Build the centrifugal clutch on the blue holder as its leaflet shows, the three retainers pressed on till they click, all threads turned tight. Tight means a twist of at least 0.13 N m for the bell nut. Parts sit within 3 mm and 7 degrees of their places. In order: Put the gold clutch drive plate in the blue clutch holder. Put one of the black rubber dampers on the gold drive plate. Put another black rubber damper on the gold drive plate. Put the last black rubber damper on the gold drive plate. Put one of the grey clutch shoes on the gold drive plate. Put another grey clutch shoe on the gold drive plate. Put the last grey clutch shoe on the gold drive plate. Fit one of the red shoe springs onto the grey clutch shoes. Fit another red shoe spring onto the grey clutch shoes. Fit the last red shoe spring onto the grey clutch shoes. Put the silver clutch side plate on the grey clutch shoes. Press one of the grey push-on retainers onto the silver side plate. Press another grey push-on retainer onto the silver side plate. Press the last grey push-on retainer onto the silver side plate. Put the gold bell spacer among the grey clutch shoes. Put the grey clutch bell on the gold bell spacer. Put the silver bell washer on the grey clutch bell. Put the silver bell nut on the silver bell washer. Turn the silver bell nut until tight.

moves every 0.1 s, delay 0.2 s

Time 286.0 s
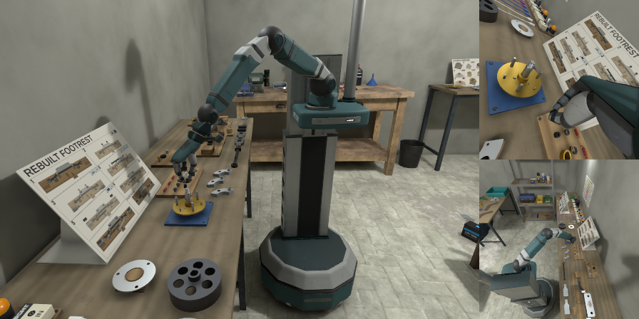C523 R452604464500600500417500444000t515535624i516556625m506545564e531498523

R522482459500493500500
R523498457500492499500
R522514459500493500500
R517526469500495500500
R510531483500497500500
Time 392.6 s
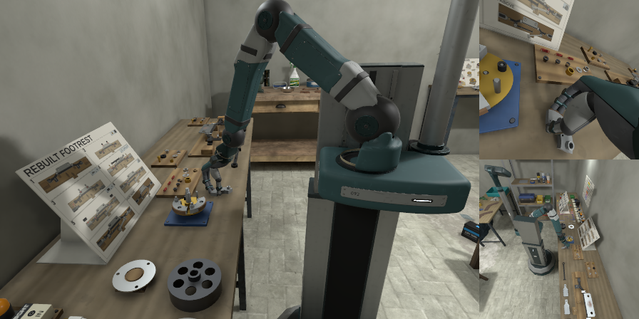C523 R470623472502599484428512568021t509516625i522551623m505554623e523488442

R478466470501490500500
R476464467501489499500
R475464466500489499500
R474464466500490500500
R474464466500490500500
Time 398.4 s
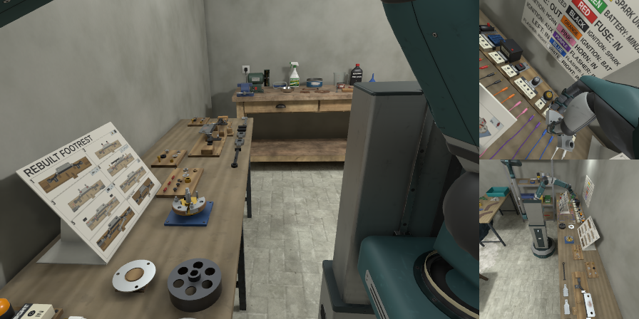C523 R419552286512599496401512494021t508516625i521551623m505554623e526473305

B506500448
B507500441
B508500435
R500500501 B509500430
B509500424
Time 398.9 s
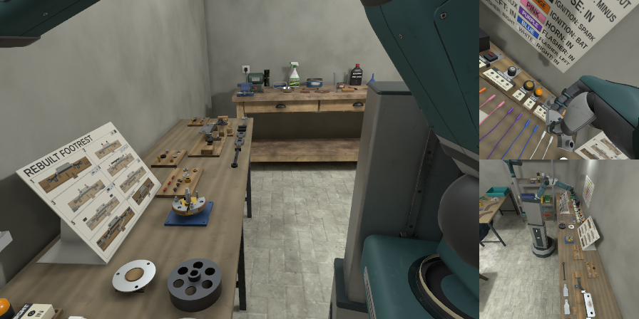C523 R414552314511599494402512514021t508516625i521551623m505554623e522473311

R500499501 B510500420
B510500418
B510500416
B510500415
R501500501 B511500416
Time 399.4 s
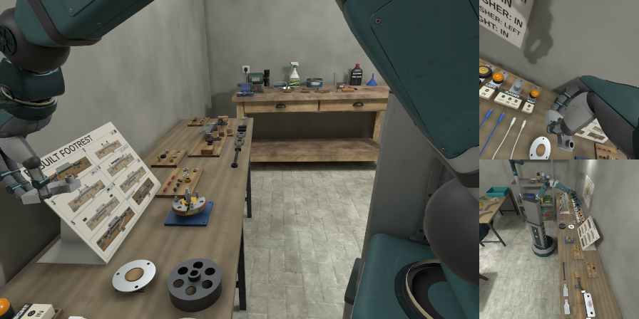C523 R416552355509599491410512541021t508516625i521551623m505554623e518473321

B510500417
B510500419
B509500424
B509500430
B508500436
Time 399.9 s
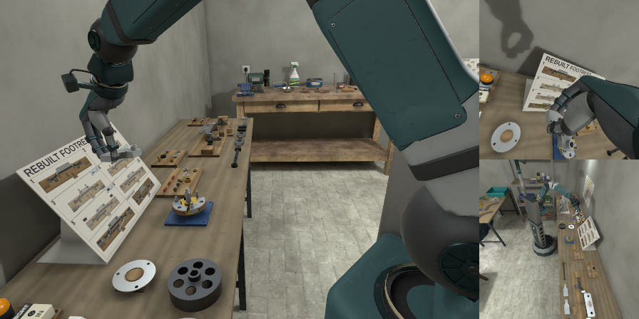C523 R430552395506599489426512566021t508516625i521551623m505554623e518473332

B507500442
R500499500 B506500450
B506500458
B505501467
R500500499 B503501476
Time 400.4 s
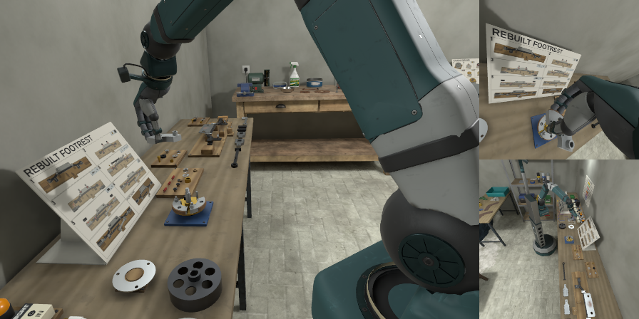C523 R446552418504599488440512579021t508516625i521551623m505554623e520473339

B502501487
R500499500
hold
R500500500
hold
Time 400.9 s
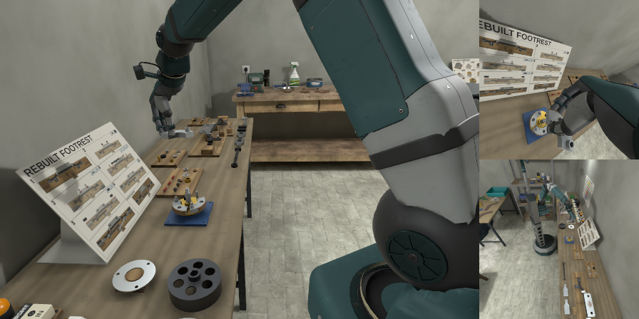C523 R450552423503599488444512582021t508516625i521551623m505554623e520473341

hold
R498500513 B500500500
R496500527500501499500
R495502541500502499500
R495506547501502499500
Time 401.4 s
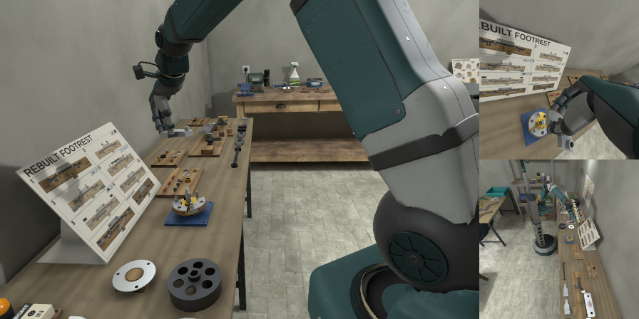C523 R449552428503599488445512583021t508516625i521551623m505554623e518475345

R496520540
R497536530501500499500
R499546518
R500551509501500500500
R500552504
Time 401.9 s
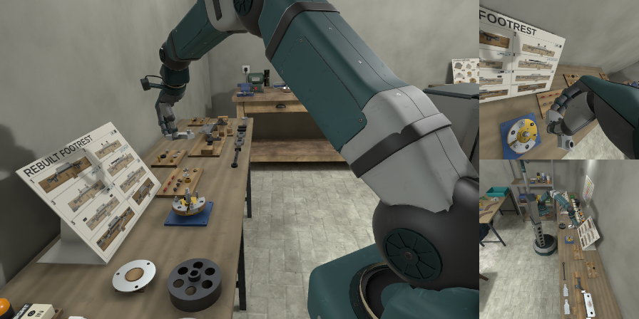C523 R447566447505599488446513583021t508516625i521551623m505554623e511490359

R500552503
R500552504
R501551504
R501544503
R500535502
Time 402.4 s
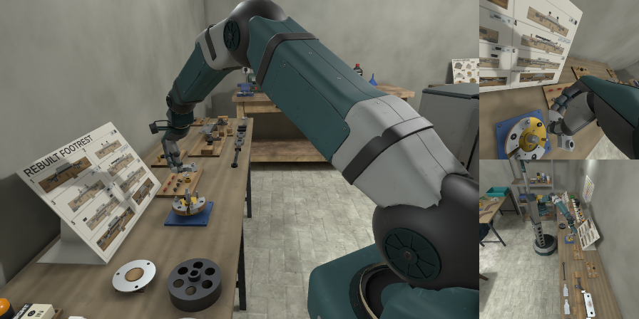C523 R446594449505599489447512584021t508516625i521551623m505554623e507501366

R500524502
R501515501
R501507500
hold
hold
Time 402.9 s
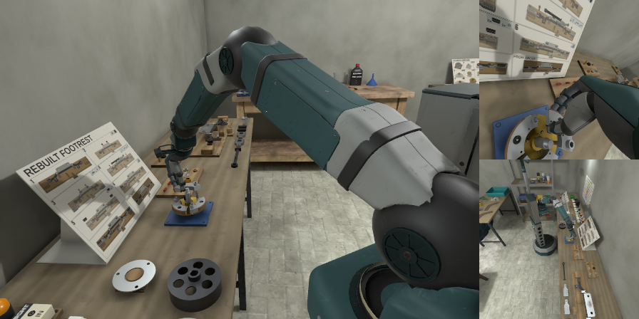C523 R446606450505599489447512584021t508516625i521551623m505554623e505508369

hold
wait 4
R501500501500501500500
R501502501
R501504500
R500505500
